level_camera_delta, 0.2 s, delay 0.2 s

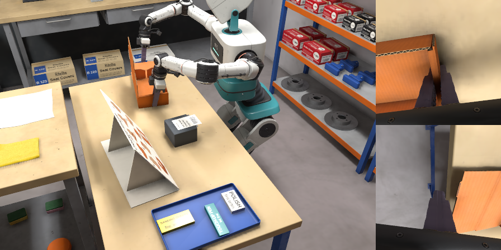R -280 959 1877, -12 96 -24, 23 -21 -95, 0. L -182 968 1479, -21 97 10, 23 15 -96, 9. Base. Camera 1790, -1 60 80, 100 1 0

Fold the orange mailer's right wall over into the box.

R502494471476500494501 L500501501492500498491 B500500500
